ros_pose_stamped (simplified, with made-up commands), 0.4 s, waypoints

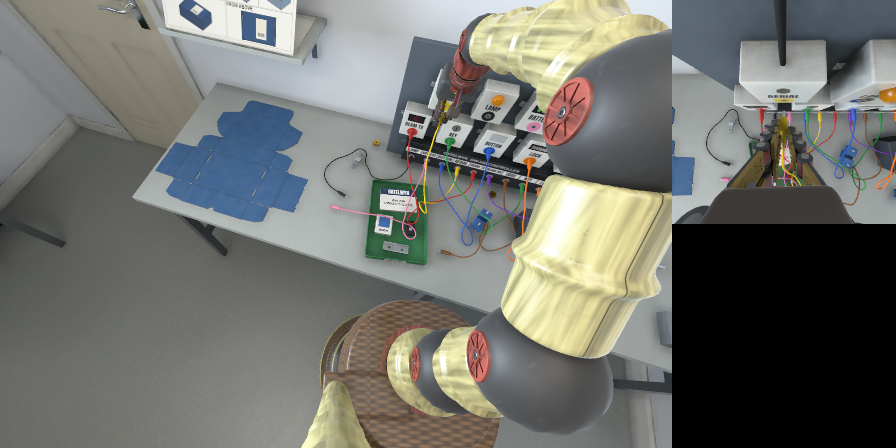R 663 -68 313, 31 -7 -95, -22 -97 0, 11. Base. Camera 38 194 907, 43 2 -90, 5 -100 0
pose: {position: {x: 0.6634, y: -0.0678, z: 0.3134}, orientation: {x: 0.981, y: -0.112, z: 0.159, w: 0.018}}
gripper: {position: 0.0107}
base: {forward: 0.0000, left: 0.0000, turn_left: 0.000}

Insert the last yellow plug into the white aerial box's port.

pose: {position: {x: 0.6809, y: -0.0728, z: 0.3149}, orientation: {x: 0.980, y: -0.115, z: 0.160, w: 0.017}}
gripper: {position: 0.0000}
base: {forward: 0.0002, left: 0.0005, turn_left: 0.000}
